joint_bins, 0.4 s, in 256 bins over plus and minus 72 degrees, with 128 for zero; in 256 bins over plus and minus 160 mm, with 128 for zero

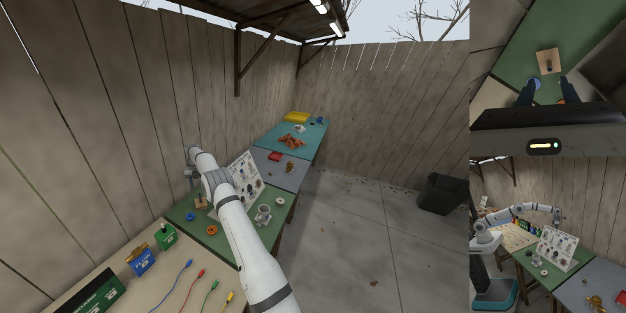R joints -13 64 40 0 76 13, 784 171 169, -1 0 -100, 0 -100 0, 46. Torso joints 589. Base. Camera 12 129 795, 84 -20 -51, -23 -97 0

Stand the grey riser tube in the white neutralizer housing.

128 130 130 128 123 128 107 128 128 128 128
